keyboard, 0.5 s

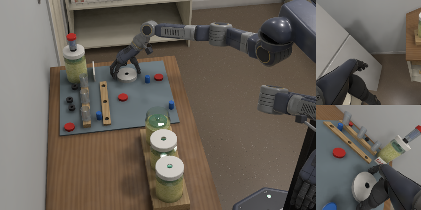R -144 1272 1604, 0 100 0, -97 0 -26, 96, tips 15 -10 123, 24 105 125, 6 105 125, -10 40 66, -21 39 59. L 421 1074 813, 0 100 0, 61 0 79, 96, tips 15 12 123, 21 -106 124, 4 -106 125, -13 -107 122, -28 -104 102. Base. Camera 2158, 0 67 74, 100 0 0

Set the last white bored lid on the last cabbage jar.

R> f1 x23 thumb 0 2 0 index 0 -2 0 middle 0 -3 0
